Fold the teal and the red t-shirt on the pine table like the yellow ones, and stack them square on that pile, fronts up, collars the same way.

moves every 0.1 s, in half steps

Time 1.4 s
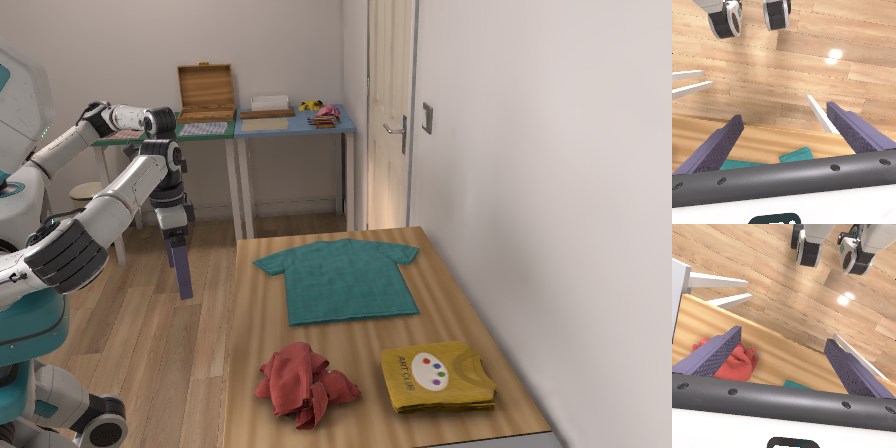C525 R420644485500600500459500591128e407588412 L394648568500600500459500591128e338591617

hold
B503500504
B509500515
B518500530
L500502503 B526501545
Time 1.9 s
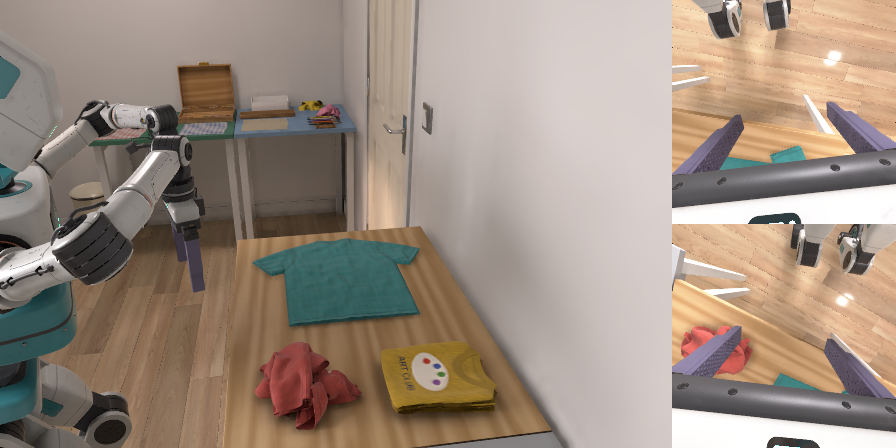C525 R425644494500600500454500589128e415588418 L394648575500600500454500589128e336591619

R501502504 B534502556
B539502564
L500500503 B542503570
B542503572
R499498501 L499500501 B541503570
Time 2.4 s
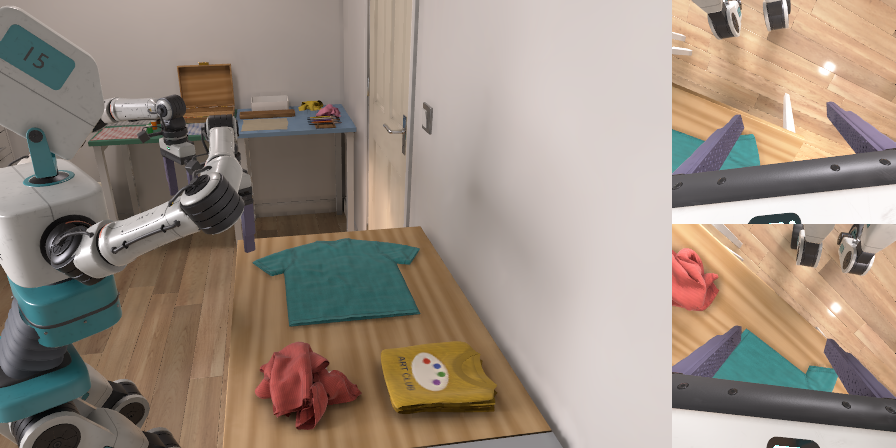C525 R441644535500600500433500574128e449588457 L390648606500600500433500574128e323591633

B538502564
B534502556
B527501545
B519501532
R500500497 L500498497 B509500517
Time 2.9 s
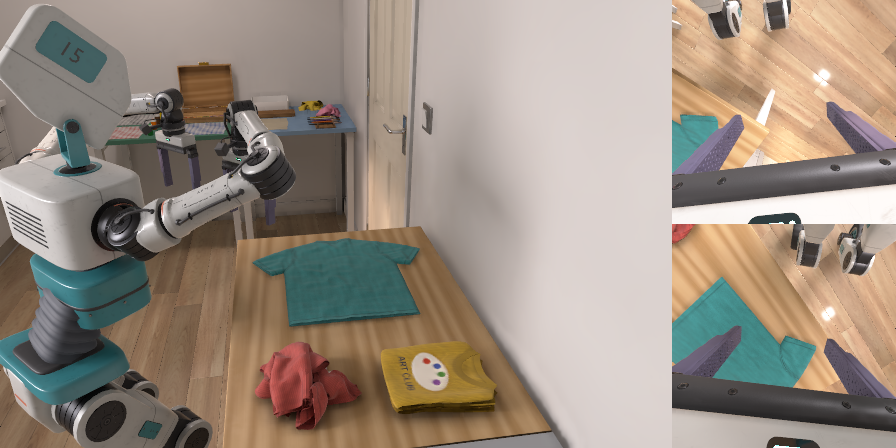C525 R445644565500600500421500561128e468588493 L383648626500600500421500561128e311592641

R501500496 L503498497 B503500502
B503500489
L501500499 B508500477
R501500501 B513500467
R501500499 B517499456
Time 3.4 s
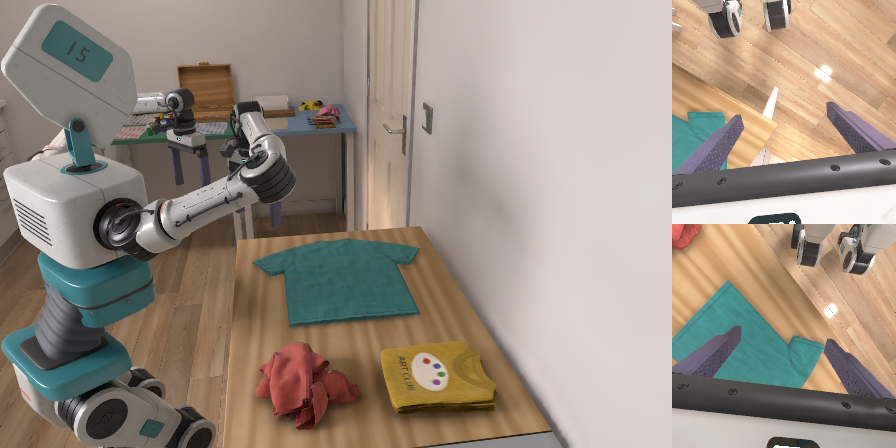C525 R451644560500600500426500567128e469589489 L394648625500600500426500567128e320591645

L501500499 B521499447
B524499439
B526499432
B527498427
L501500499 B529498424
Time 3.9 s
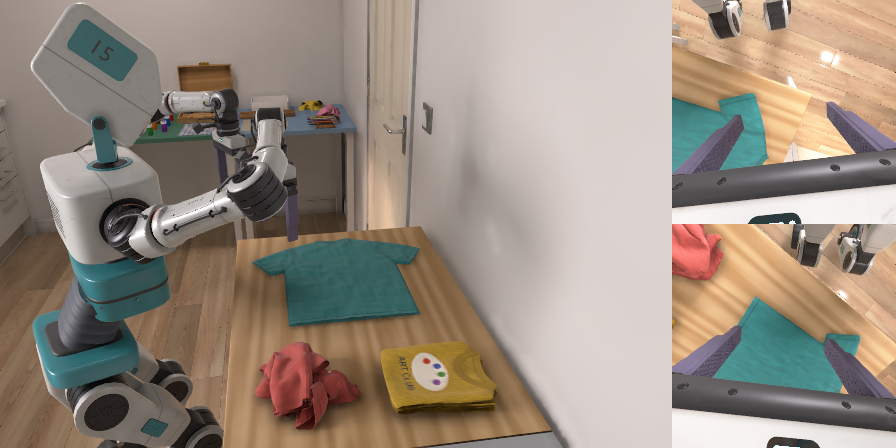C525 R466644541500600500445500583128e466589469 L427648619500600500445500583128e359591657

B529498422
B529498423
R500500497 B528498425
B527498429
R500500500 B525498435
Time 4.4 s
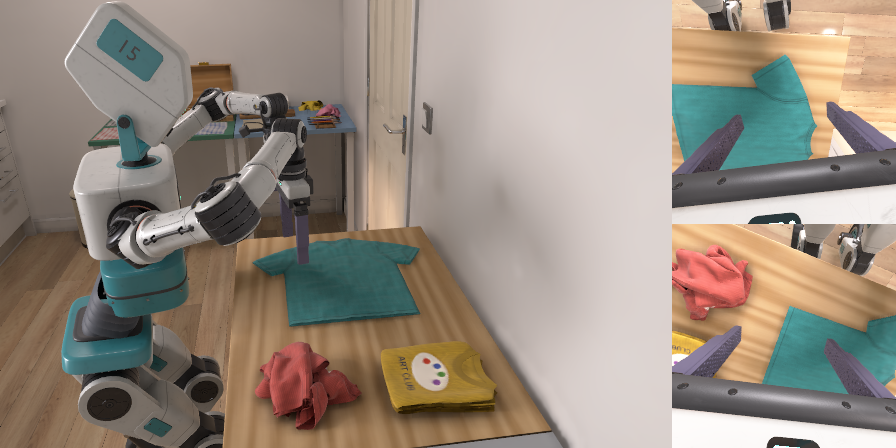C525 R477644516500600500471500596128e457589447 L462648602500600500470500596128e408591657

B522498442
B518499450
B514500460
R499500501 B511500471
R500500503 L499500501 B507500483
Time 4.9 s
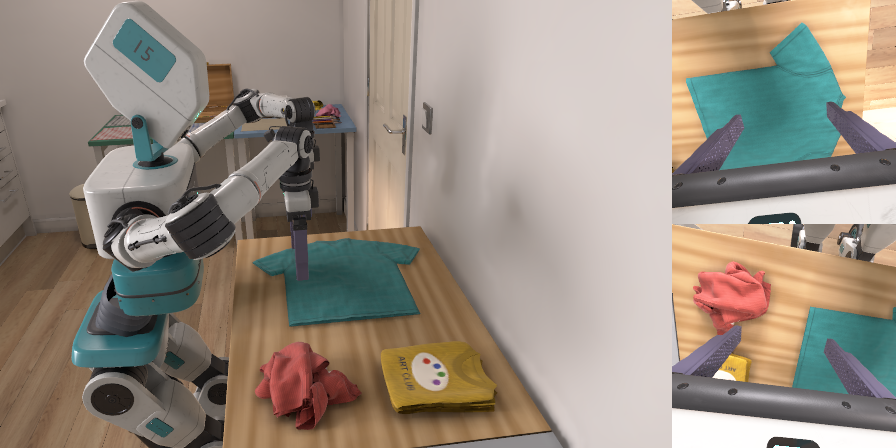C525 R480644502500600500486500599128e449589435 L479648589500600500486500599128e436591651

L499500501
hold
R499498501
hold
hold
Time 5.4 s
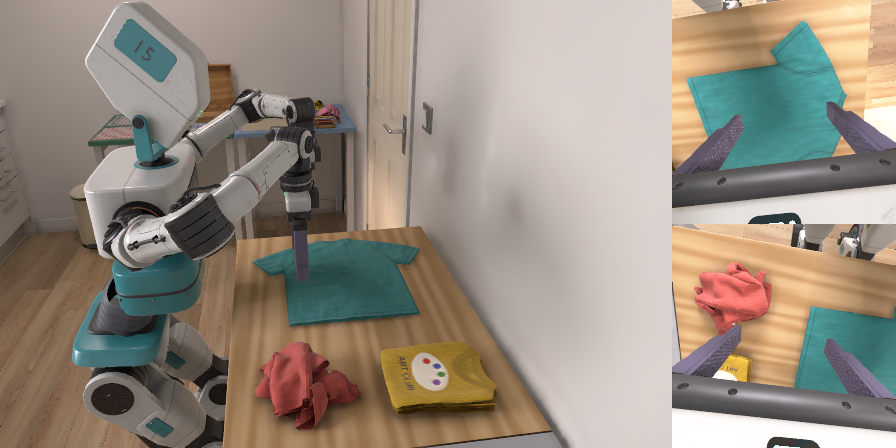C525 R481644502500600500486500599128e448589435 L479648589500600500486500599128e438591651

hold
R500500500500502500494 L499500501500498500494
R499506504500514500500 L493506502500486500500
R499512510500528503489 L485510504500472500489
R499514513500534503500 L482512505500466500500
R499514513500534503494 L482514505500466500492
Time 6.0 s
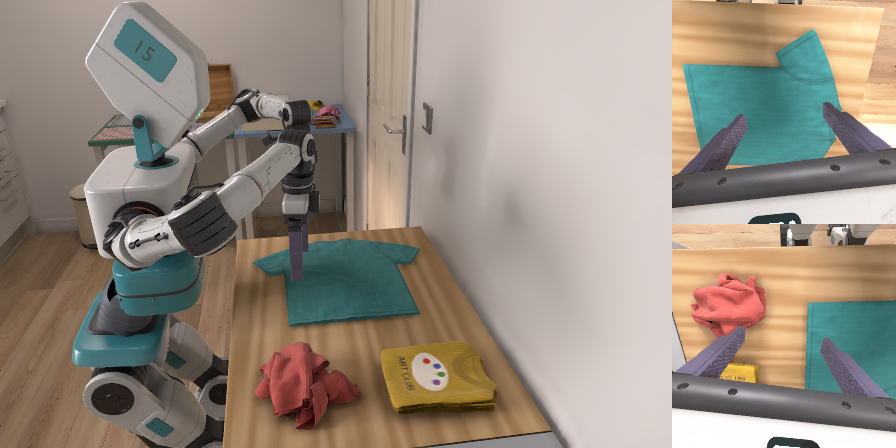C525 R480646504499600500507500600111e449588436 L476651589500600500466500594111e436592652

R497514511500534503500 L482514505500466500500
R497516511500536503495 L482512505500466500495
R497516511500536503500e500494503 L482512505500466500500
R497516511501534501495e499492504 L482514505499466501495
R497514511501534501500 L482514505499466501500
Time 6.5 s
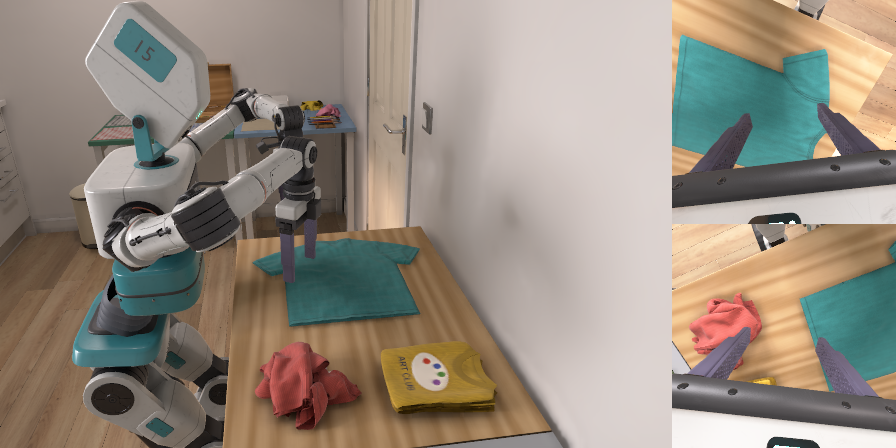C525 R480650507497600501539500592101e450587438 L471654591500600500438500578101e434592656

R497514511501534501495 L482514505500466500495e487494507
R497516511503534503500 L485514504500466500500e487492507
R497516511503534503495 L485514504500466500495
R497516511503534503500 L483516506500466500500
R496516510501534501495 L483514503500466500495
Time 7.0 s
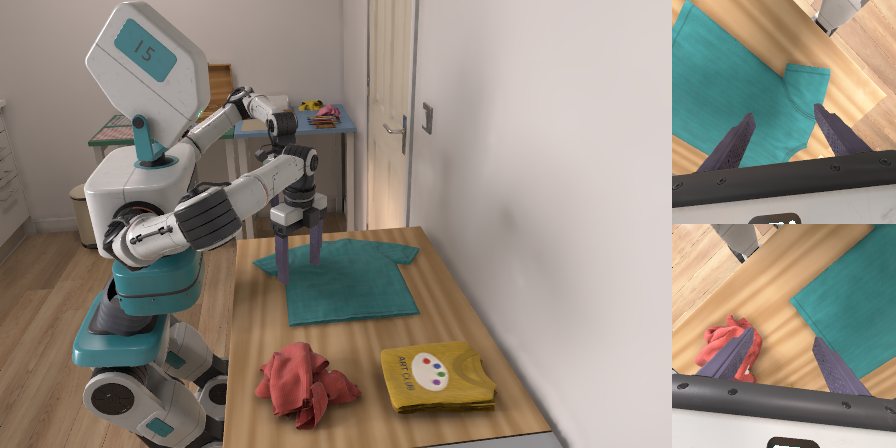C525 R479655510495600505567500574086e451587439 L466658592500600500416500554086e431591658

R496516510501534501500 L484514502500466500500
R499516510501534501496 L483516503500466500496
R499516510503534503500 L485516504500466500500
R496516510503534503496e497496500 L485514504499466501496
R496518510501534501500e497494500 L485514504499468501500
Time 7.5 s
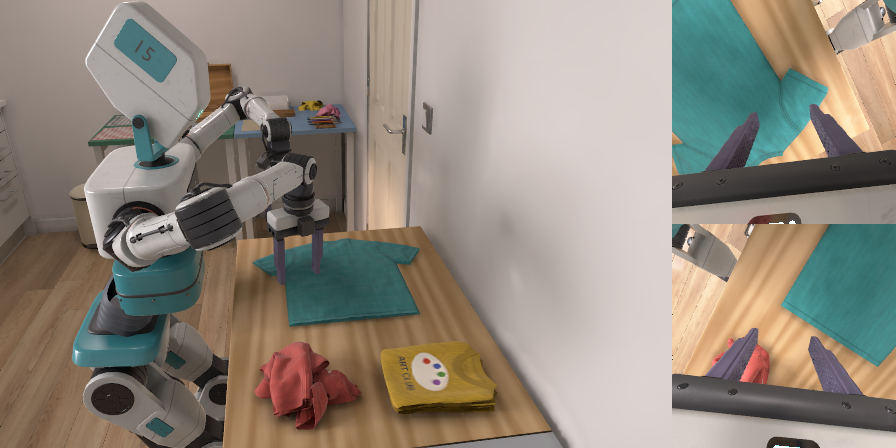C525 R478659513495600508587500549078e451587439 L462662593500600500403500524078e428591660

R497518511503534500496e497496500 L486516503500466500496
R499518510503534500500 L486516503500466500500
R497516509503534500496 L486516503500466500496
R496516510504534501500 L486516503500466500500e493494502
R497518509504534501496 L486516503500466500496
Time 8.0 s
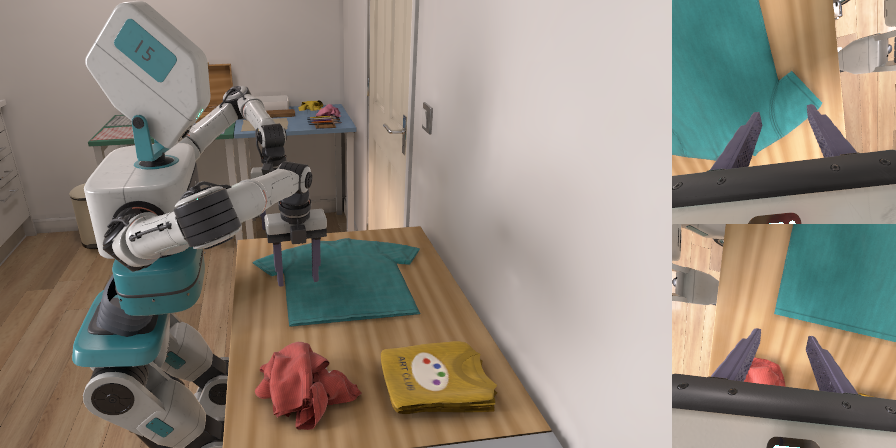C525 R477664516498599512598500518066e451587439 L458667594500600500400500492066e426591662

R497518509503534500500 L486516503500466500500
R497518509503534500497 L487516502500466500497
R497518509503534500500 L486516503500466500500
R497520509503534500496 L487516502500466500497
R496518510503534500500e499492504 L487518502500466500500
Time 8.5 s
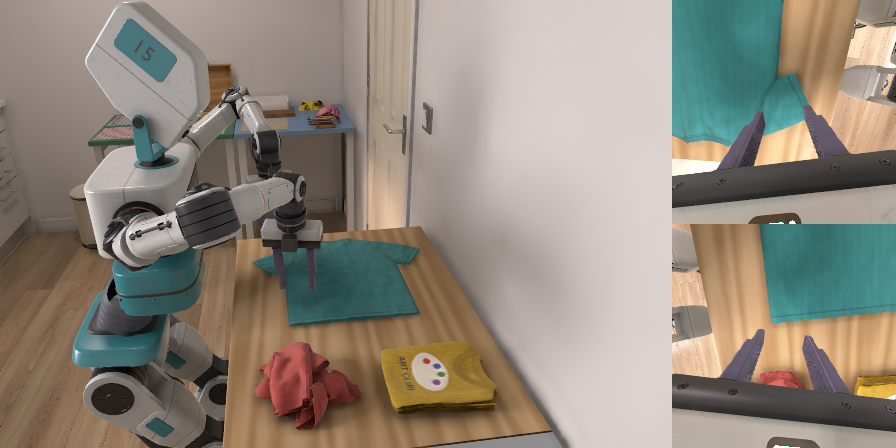C525 R477669518502599514599500486059e451587439 L455671595500600500408500460060e425591663

R496518510503534500497e499490504 L486518503500466500496
R496518507503534500500e500492506 L487518504500466500500
R496520507503534500497 L489518503500468500497
R497520509504534499500 L487518502499466501500
R497520509503534497497 L487518502499466501497e496496499
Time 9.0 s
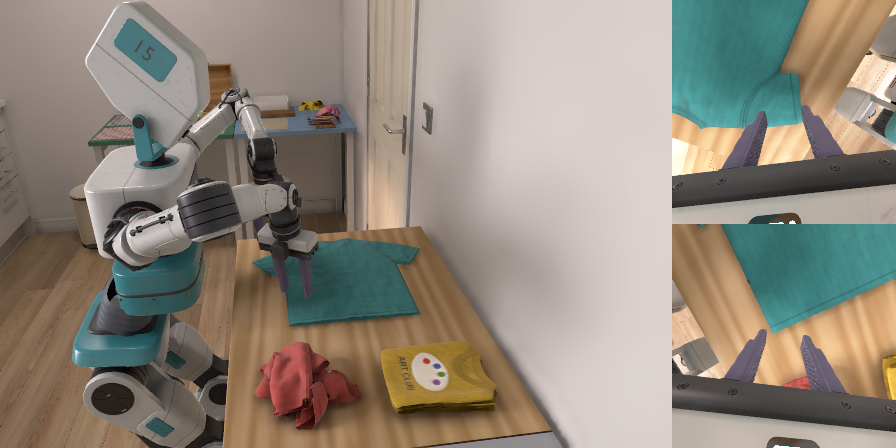C525 R476675520508598516589500455050e451585441 L451676595500600500426500433050e424592664

R496520507503534497500 L489518503500466500500e499496496
R496520507503534500497 L489518503500466500500
R496520507503536500500e511502511 L487520502500466500500
R494522509503536497500e514510511 L490520502500466500495
R494522509503534497500e514506514 L489518500500466500500
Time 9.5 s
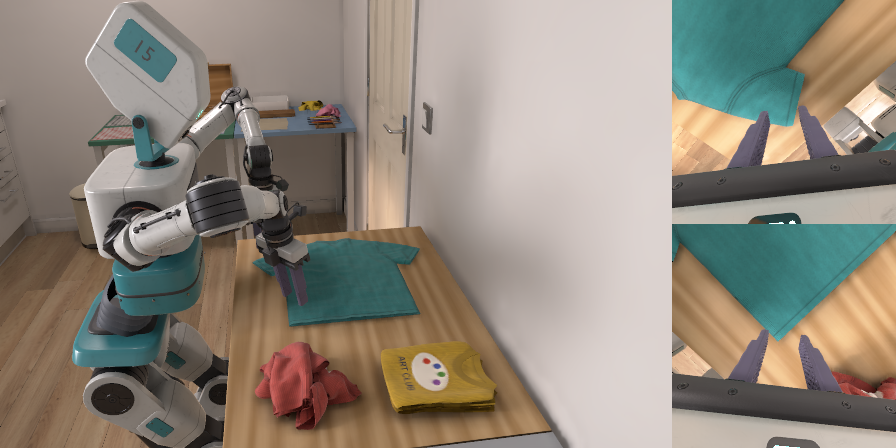C525 R475680522515598514570500428047e454585444 L448682596500600500451500413045e424592664

R496522507503534497495 L487518502500466500497
R496520507501534499500 L489520503500466500500
R496520507501534499500 L490522502500466500500
R496522507503536497500 L490520502500466500500
R494524506501536496496 L490518502500466500496
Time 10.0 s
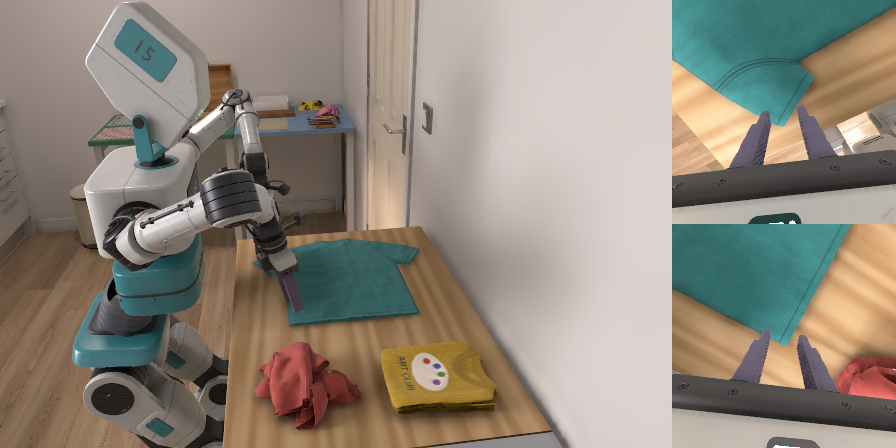C525 R473686524521597510543500410038e458584451 L445687597500600500482500402038e425594664

R494522506500534497500 L490520502500466500500e503500497
R496522507501534499500 L490522502500466500500
R496522507503536497500e518500542 L490520502500466500500
R496520507501532496500 L492518500500470500500
R496514504500520497500 L494512503500482500500
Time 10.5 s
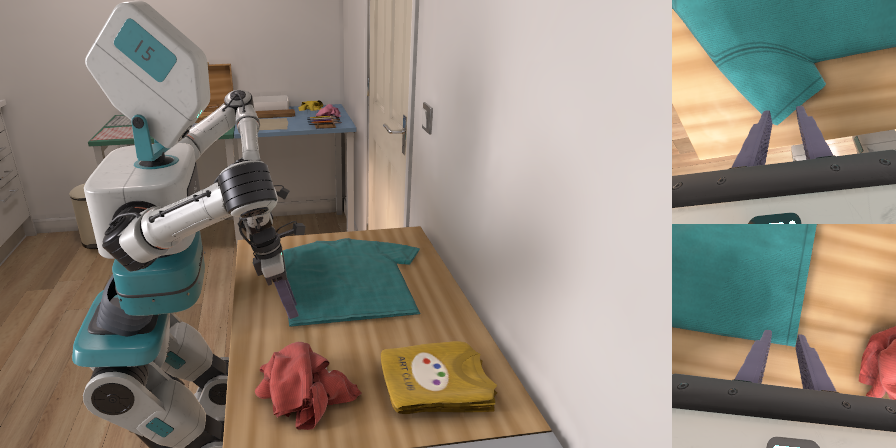C525 R472692526526597504514500401038e463584462 L442692597500600500511500401038e426595664

R500506500500508500497 L499504501500494500497
hold
hold
hold
hold
hold
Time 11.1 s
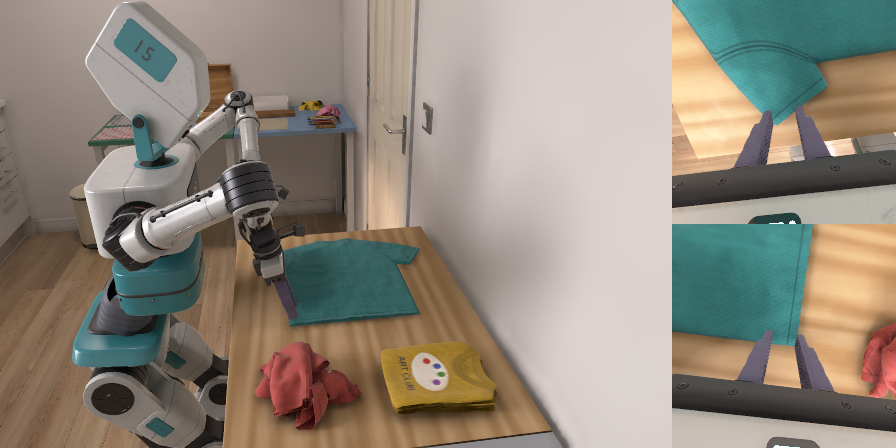C525 R472693526526597503512500401035e464585463 L442693597500600500513500401035e426595664

R500508500 L500510500
R501516499 L499520501
R503520500 L500524503
R503518500500498500500e510522498 L500520503
R501510499e507518496 L500512500
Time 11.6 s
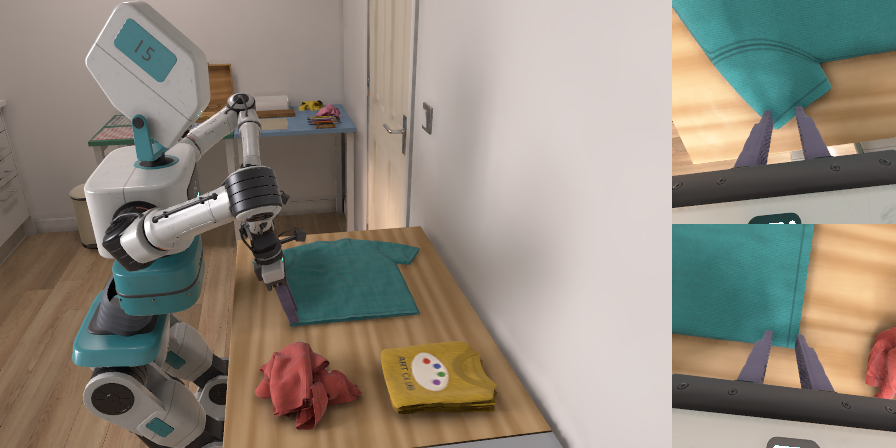C525 R473696526526597503513500401035e466588463 L442697598500600500512500401035e427598664

hold
hold
hold
R501502501 L500502500
R501504501
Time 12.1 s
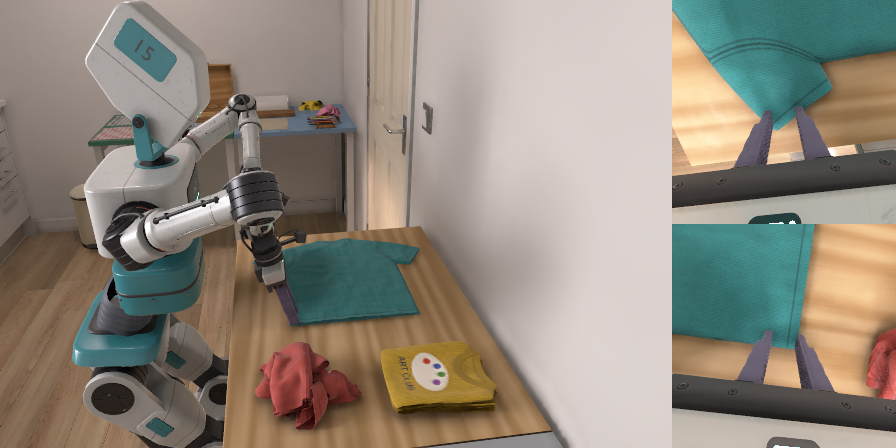C525 R473697526526597503513500401035e466589463 L442698597500600500512500401035e428598664

L500504500
R500504500 L500506500
R500506500 L500506500
R503506500 L500504500
R503504500 L500504500
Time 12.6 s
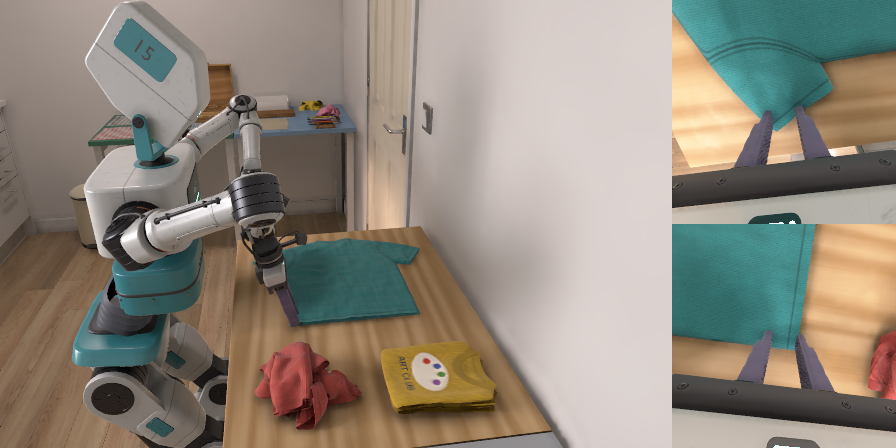C525 R473698526526597503513500401035e467590463 L442699597500600500512500401035e428598664

R500504500 L500506500
R500504500
hold
hold
R500504500500500500496 L500504500500500500497
hold
R500504503
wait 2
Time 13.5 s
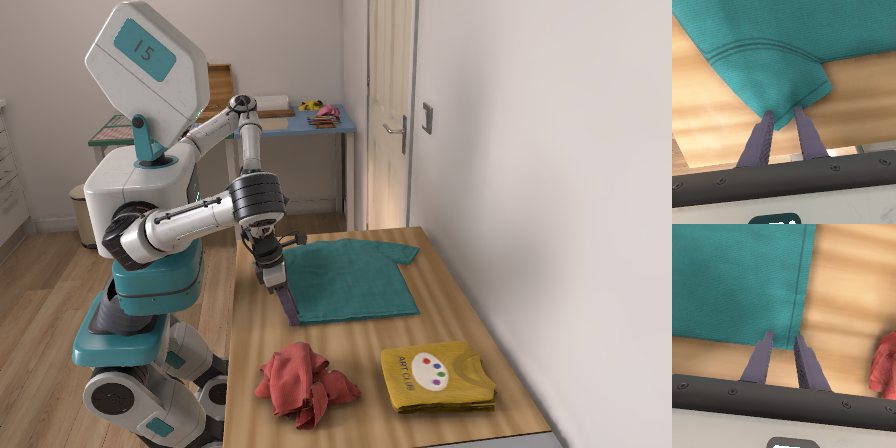C525 R473698526526597503513500401031e467590464 L442699597500600500512500401032e428598664

R500506500 L500504503500500500497
hold
R500504500
R500504500500500500496 L500506500501500501497
hold
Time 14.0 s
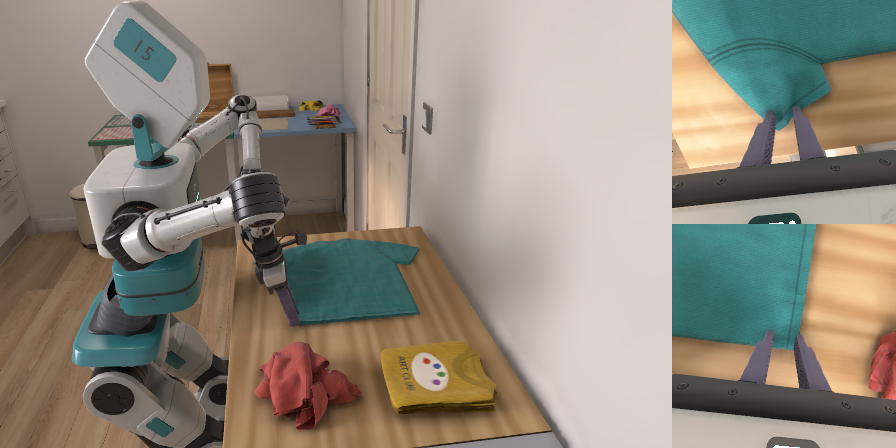C525 R473698526526597503513500401031e467590464 L442699597500600500512500401027e428599664

R500504503 L499504501
R500506503
R500506500501500501497
R500504500501500501490
R500504500500502500497 L499504501500498500496
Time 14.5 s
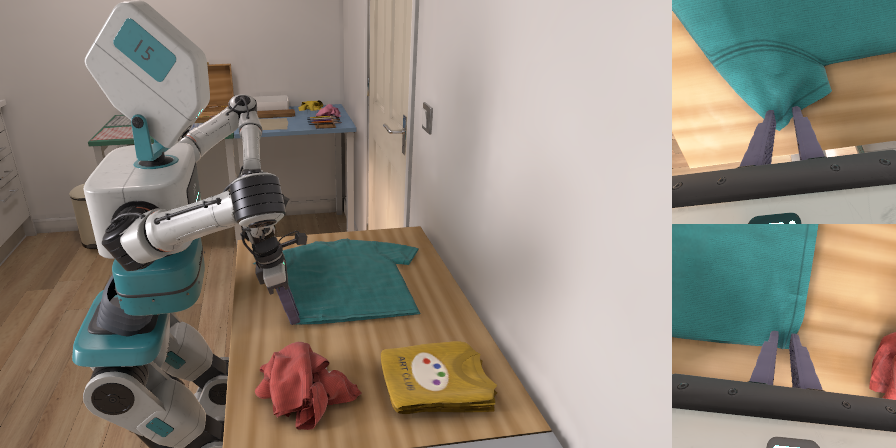C525 R473698527526597504513500401018e467590463 L442699597500600500512500401027e428599664

R499506501
L499506501501500501500
hold
L499504501
R500506500
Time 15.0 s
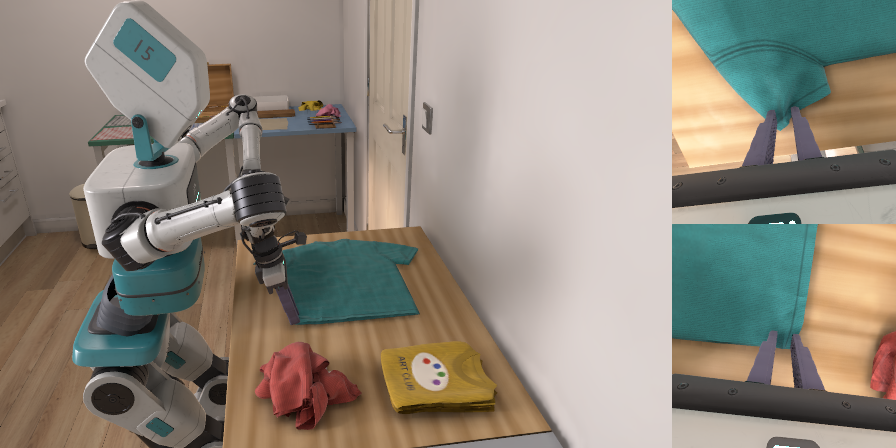C525 R473698527526596503512500401022e467590464 L442699597500600500513500401023e428598664

R500506500500500500496 L499506501500500500495
R499504501
L499504501
R500506503
L499506501
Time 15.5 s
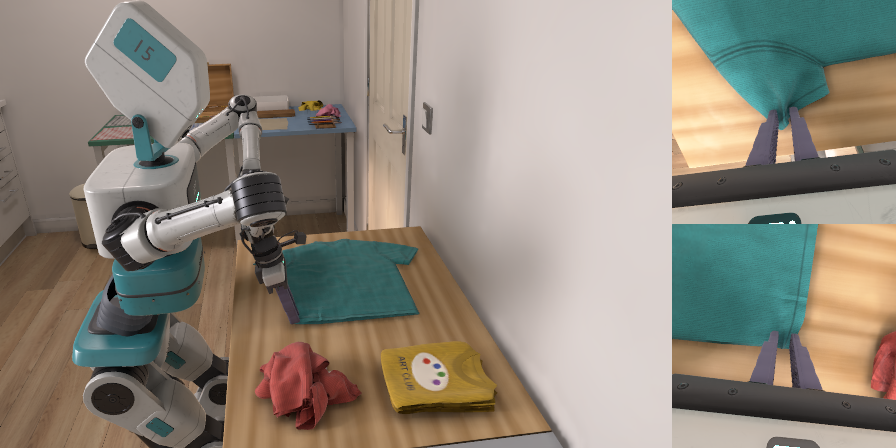C525 R473698527527596503512500401018e467590465 L442699597501600500512500401018e428599664

R500506500
R500504500
hold
R500506500501500501496 L499506501501500501495
hold
R500506503
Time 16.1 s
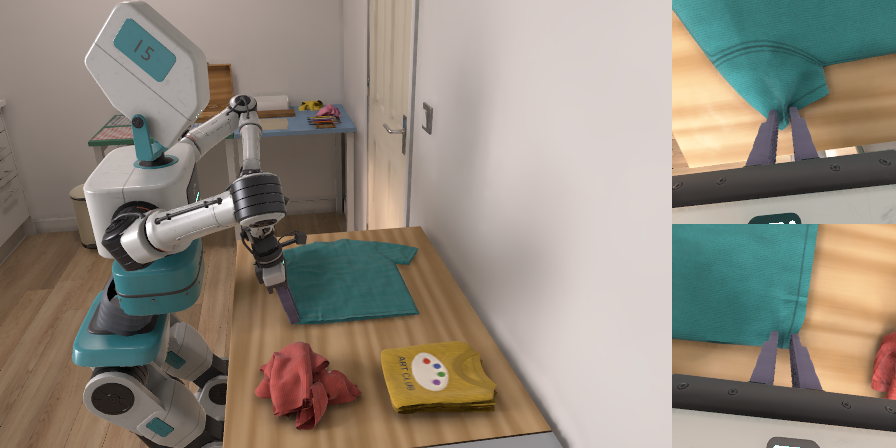C525 R473698527526596504512500401018e467590464 L442699597501600500512500401017e428599663

R500504503
hold
R500506500500500500497
L499504501
hold
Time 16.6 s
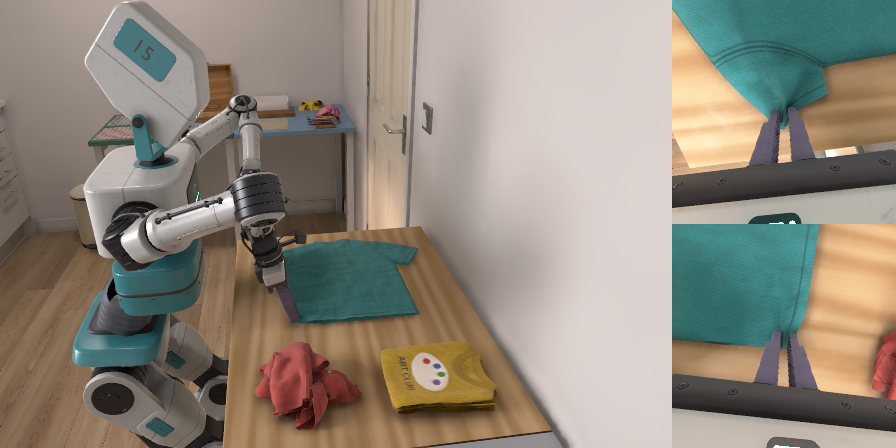C525 R473698527526596503512500401012e467590465 L442699597501600500512500401014e428599663

R500506500499500501497 L499506501500500500496
R500504500
hold
R500506500 L499506501500500503497
R500506500501500501497
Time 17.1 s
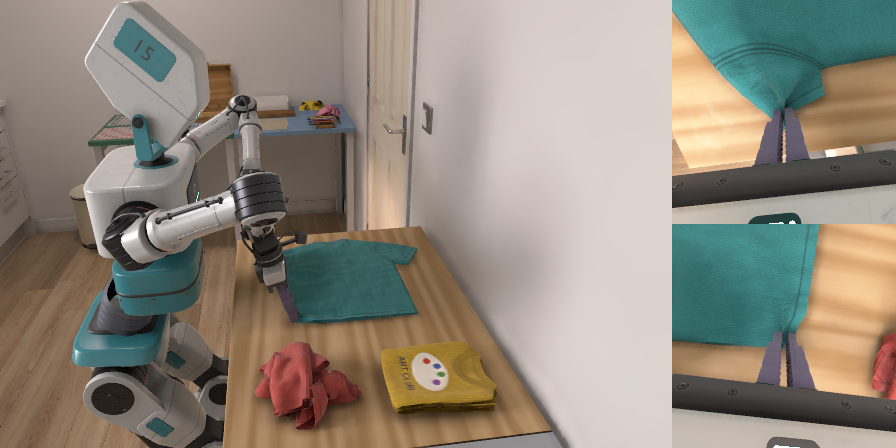C525 R473698528526597503513500401005e468590465 L442699597501600500512500401005e428599664

R500506503
R500506503500500500500
hold
hold
R499506501500500500490
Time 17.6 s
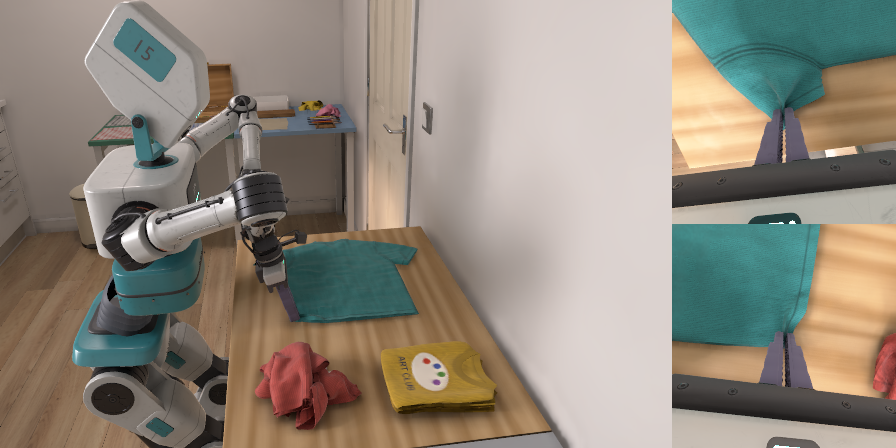C525 R473698528526596503513500401004e468590465 L442699597500600500512500401005e428599664

hold
hold
L499504501
hold
L499506501
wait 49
R500496500500500503500 L501486501
R503488500 L506466503
R506482500500500503500 L510454501
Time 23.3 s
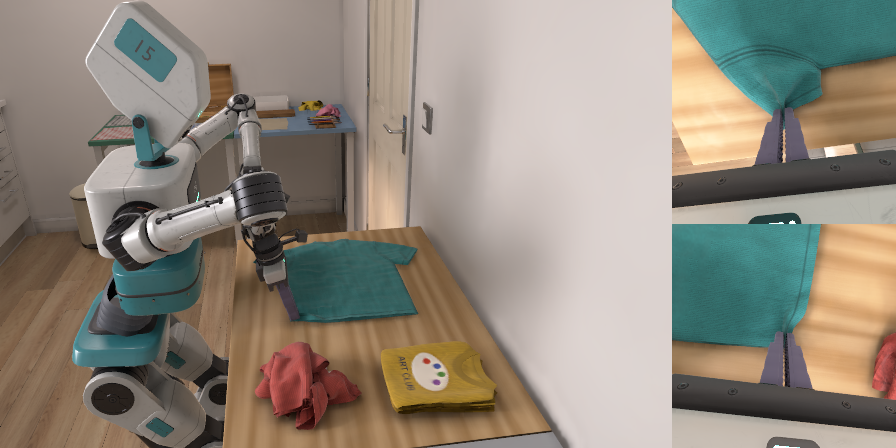C525 R473697528525597503513500401004e467590464 L443695598500600500512500401005e427597664

R507480501499500504500 L516452501500500503495
R510480501499500507500 L523454502
R510482501499500507500 L527456504500498503500
R513482501499500510500 L531458505501498504500
R514484503499500510500 L537460505500500506500
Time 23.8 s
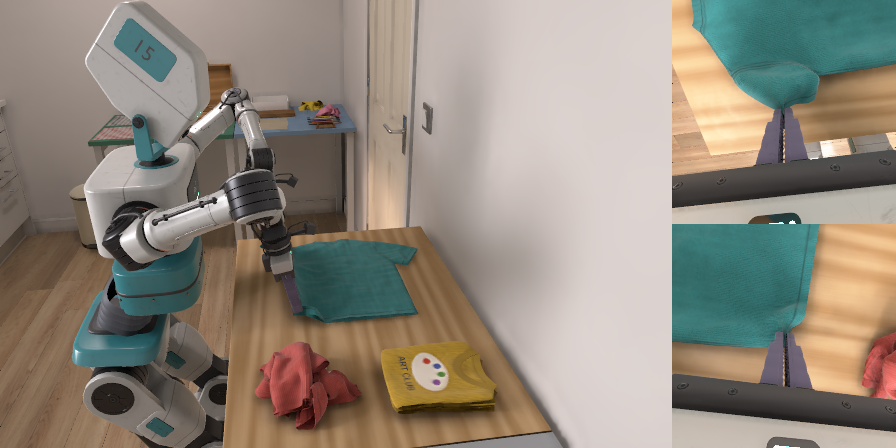C525 R476692528519598502513500401004e465588462 L449683598498600500513500401004e424593665

R517486503499500513500 L541464504
R517486503499500513500 L544468506499500504500e507486487
R517486503497500514500 L547470506500500506500
R520488503497500514500 L551474508500500506500
R521492504496500516500e506506508 L555480506499500504500
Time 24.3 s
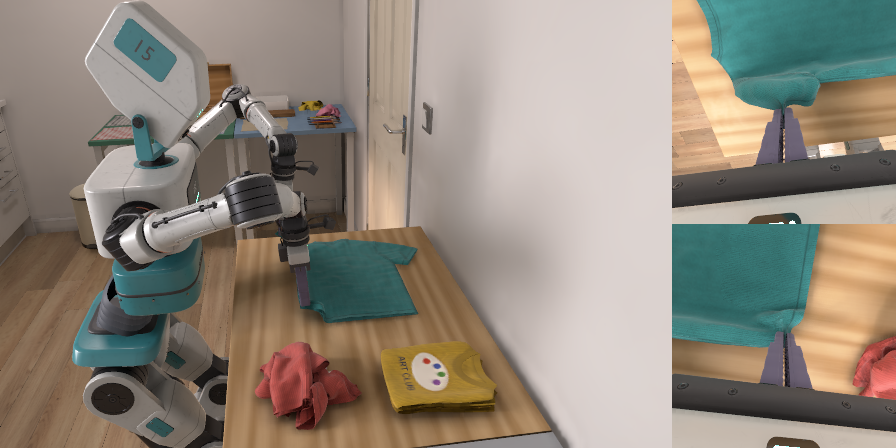C525 R481688529506600501513500401004e466590461 L462674600492600499513500401004e426590661

R521494504497500517500e507508513 L555484506500500506500
R521494504497500517500 L557488508500500506500
R523494502499500516500 L560490508500500506500
R524498504497500517500 L560496508500500506500
R521500504497500517500 L555500506499500504500
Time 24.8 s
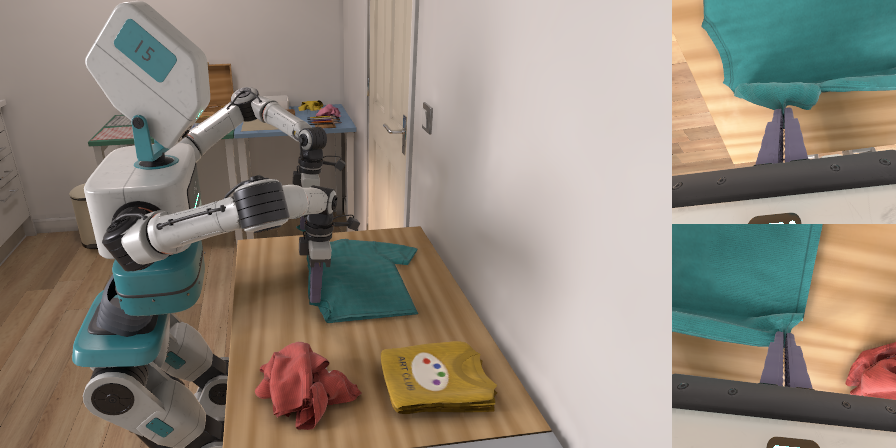C525 R487686530490599499513500401004e469594465 L477670601486599499513501401004e434591654

R511502503 L534502505
R504500501 L511500503500500500500
L500500500
hold
hold
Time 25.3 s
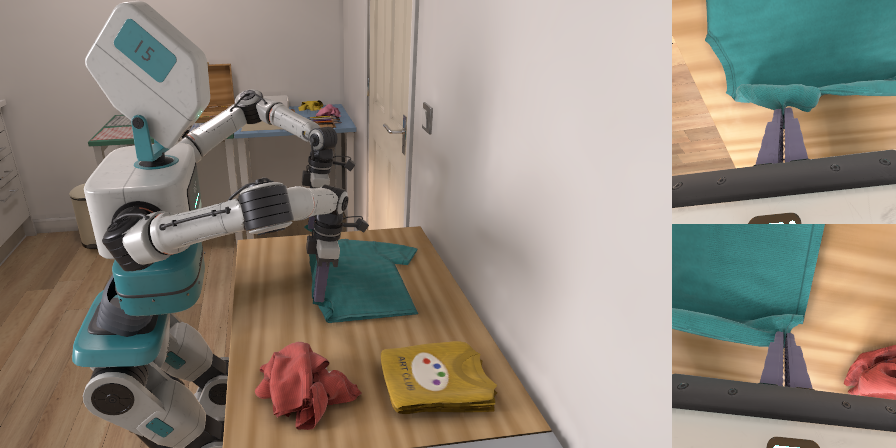C525 R488686530486599498513500401004e470595466 L482671602485599498513500401004e437592653

hold
R499500499
R496500499 L496500499 B501500500
R492500500 L490500499 B504500500
R487500499 L487500499 B506500500
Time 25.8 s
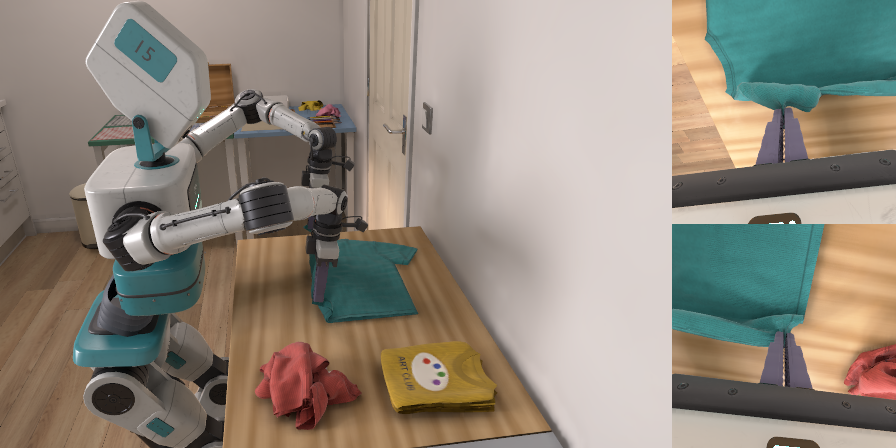C525 R488686530486599498513500401004e470595466 L481671602485599498513500401004e437592653

R483502497500500503500 L484500499 B509500500
R479502496 L479500496 B511500500
R474500495 L476500496 B512500500
R472500495 L473500496 B513500500
R470500496 L470500496 B515500500
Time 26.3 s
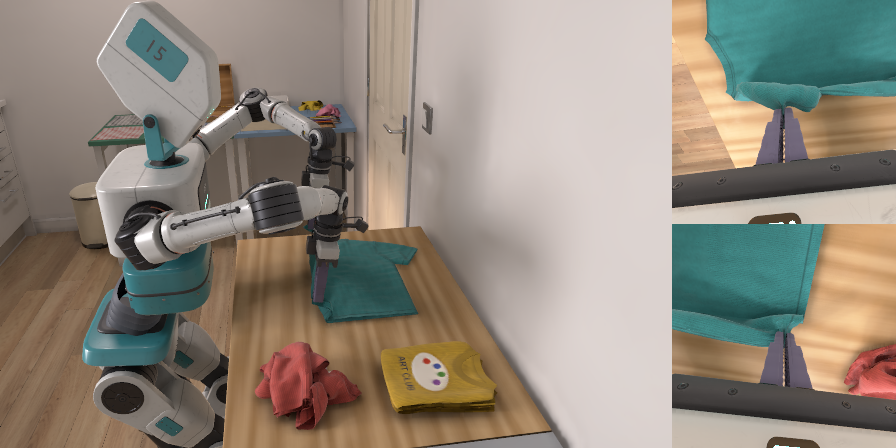C525 R488686530485599498513500401004e475594464 L481671602485599498513500401004e440592656

R470500496 L470500496e487490507 B515500499
R472500495 L470500496 B515500499
R470500493 L469500495 B515500500
R472500495 L472500495 B514500500
R475500498 L476500496 B513500500
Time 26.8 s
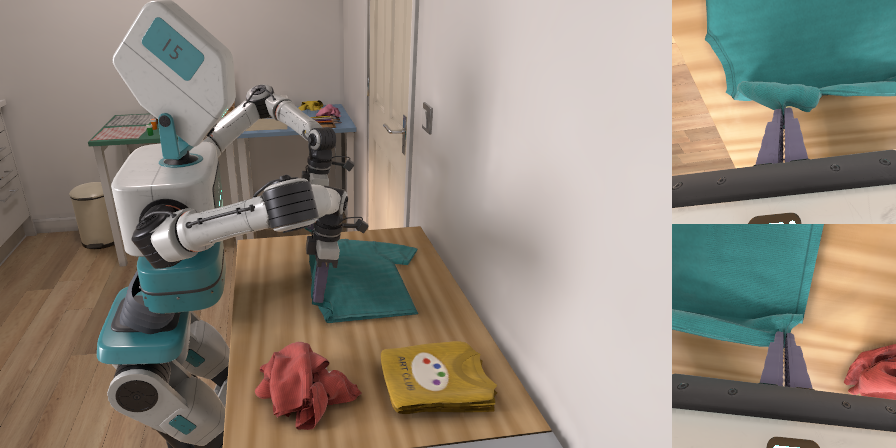C525 R488686530485599498513500401004e482592463 L481671602485599498513500401004e445590660

R477500498 L477498495 B511500500
R480500497 L482500496 B509500500
R486500497 L486500497 B507500500
R490500499 L490500499 B505500500
hold
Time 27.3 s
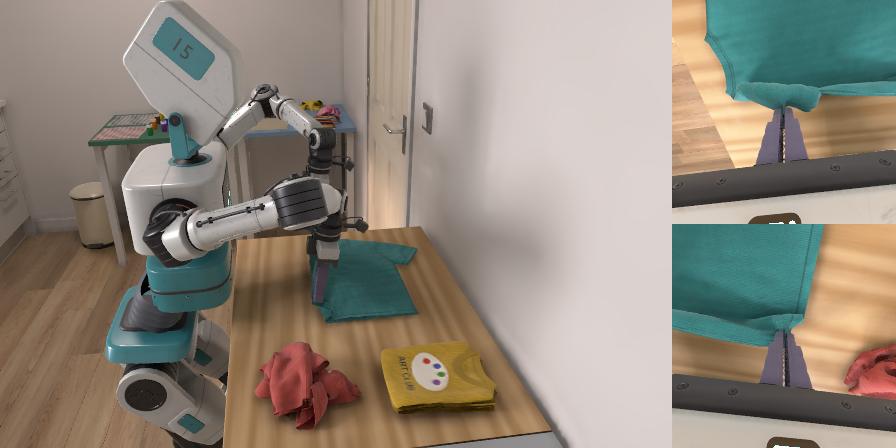C525 R488686530485599498513500401004e486592463 L482671602485599498513500401004e448590662

hold
hold
hold
R506500500499500510500 L510500501499500507500
R511500503497500520500 L520500503499500513500
